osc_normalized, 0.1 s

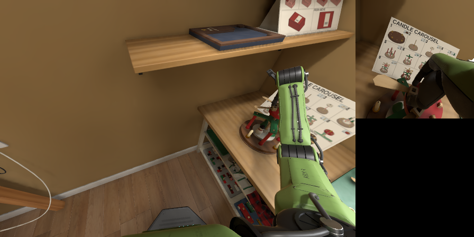R 552 -567 245, 17 -7 -98, 10 -99 8, 13, tips 15 27 125, 16 67 126, 6 43 71, -10 41 63. Base. Camera 129 -8 642, 68 -6 -73, -9 -100 0

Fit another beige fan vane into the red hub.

[0.000, 0.000, 0.000, 0.000, 0.000, 0.000, 0.72, 0.000, 0.000, 0.000, 0.000, 0.000, 0.000, 0.000, 0.000, 0.000, 0.000, 0.000, 0.000, 0.000, 0.000, 0.000]
